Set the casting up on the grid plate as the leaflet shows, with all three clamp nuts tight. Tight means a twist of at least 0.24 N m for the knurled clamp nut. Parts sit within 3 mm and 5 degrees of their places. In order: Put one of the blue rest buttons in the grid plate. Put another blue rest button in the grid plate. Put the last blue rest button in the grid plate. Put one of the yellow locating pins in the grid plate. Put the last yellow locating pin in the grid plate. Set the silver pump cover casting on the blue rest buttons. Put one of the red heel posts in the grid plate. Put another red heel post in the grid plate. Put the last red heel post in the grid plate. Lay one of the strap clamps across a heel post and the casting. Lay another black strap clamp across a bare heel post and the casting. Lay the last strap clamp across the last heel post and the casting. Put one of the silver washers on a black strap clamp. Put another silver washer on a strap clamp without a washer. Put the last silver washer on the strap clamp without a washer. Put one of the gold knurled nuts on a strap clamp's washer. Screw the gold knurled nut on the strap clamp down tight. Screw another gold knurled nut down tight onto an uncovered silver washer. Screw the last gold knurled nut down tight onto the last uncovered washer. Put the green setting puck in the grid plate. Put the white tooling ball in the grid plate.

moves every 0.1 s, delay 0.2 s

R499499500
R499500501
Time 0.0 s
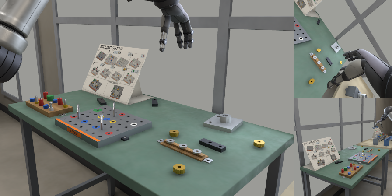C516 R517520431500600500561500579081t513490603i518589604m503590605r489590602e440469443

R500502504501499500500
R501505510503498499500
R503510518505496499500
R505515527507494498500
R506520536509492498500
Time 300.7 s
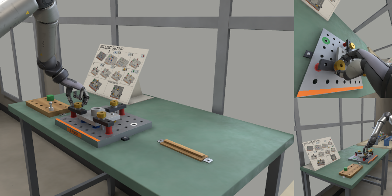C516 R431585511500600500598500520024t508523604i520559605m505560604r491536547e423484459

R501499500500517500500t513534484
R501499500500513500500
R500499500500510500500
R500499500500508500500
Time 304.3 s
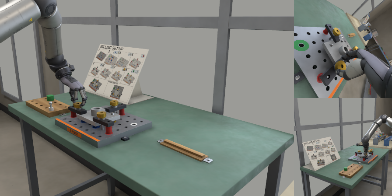C516 R431585512500600501585501448023t510523604i521557605m506562604r491536547e419490468

R499498498500500500500
hold
hold
hold
R499499499500500500500
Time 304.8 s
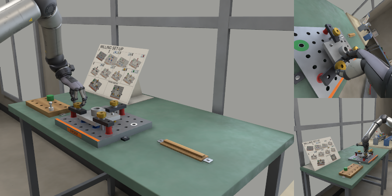C516 R431585513500600501586501449023t510523604i520557605m505562604r491536547e419490468

hold
hold
hold
R499499499500500500500t513533484m499484494
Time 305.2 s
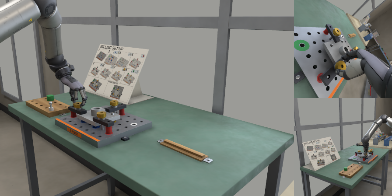C516 R431585513499600501586501449023t510524604i520557605m505562604r491536547e419490468

hold
hold
hold
Rt511527489i498487496m500487496
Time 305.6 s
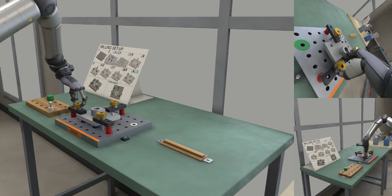C516 R431585513499600501587501450024t511523604i520557605m505562604r491536547e419490468

Rt504511497i499495499m500495499
Rt500499500i500501500m500501500
Rt500498500i500502500m499502500
Rt501497500i500503500m500503500
Rt501497500i500504500m500504500
Rt501491500i499507500m500506500r500499503
Rt501493500i499507500m500503500r500499504
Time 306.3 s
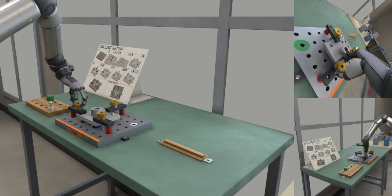C516 R431585513499600501586501450030t511520604i521560605m505565604r491536547e419490468

Rt501495500i499503500m500499500r500500505
Rt501499500m500496501r500499505
Rm500497501r500499504
Rr500499503
